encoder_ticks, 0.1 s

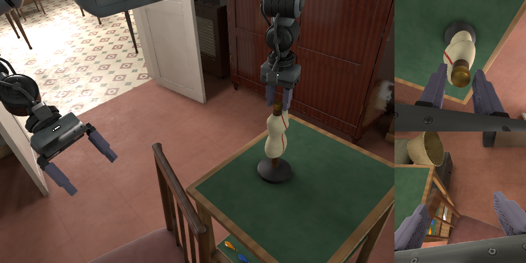R joints 16 68 -24 118 -43 -23 -98, 531 -304 390, 67 30 -68, 41 -91 0, 94. L joints 97 38 -121 99 -63 2 -96, 482 233 294, 0 0 -100, -91 -41 0, 39. Torso joints 631. Base. Camera 1032 -280 820, -71 31 -63, 49 86 -12
2227,2822,1780,3393,1555,1783,928,94,3149,2476,669,3169,1336,2065,953,39,631,0,0,2048

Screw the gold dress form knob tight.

2227,2822,1780,3392,1555,1783,928,94,3116,2490,720,3163,1302,2046,1233,39,631,0,0,2048
